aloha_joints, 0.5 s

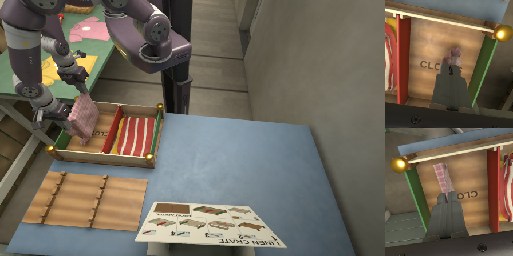R joints -35 40 18 104 -1 19 -14, 367 24 1024, -1 -1 -100, -77 64 0, 2. L joints -2 42 28 83 0 28 -128, 488 173 1013, 1 0 -100, 77 -64 1, 2. Torso joints 895. Base. Camera 343 782 1644, -37 -42 -83, -81 59 6
[-0.037, 0.728, 0.484, 1.440, 0.004, 0.481, -2.227, 0.02, -0.611, 0.702, 0.308, 1.812, -0.019, 0.328, -0.251, 0.02, 0.895, 0.000, 0.000, 0.000]

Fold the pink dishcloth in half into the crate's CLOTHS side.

[-0.027, 0.732, 0.499, 1.449, 0.001, 0.453, -2.236, 0.00, -0.630, 0.717, 0.318, 1.807, -0.015, 0.308, -0.235, 0.00, 0.895, 0.000, 0.000, 0.000]
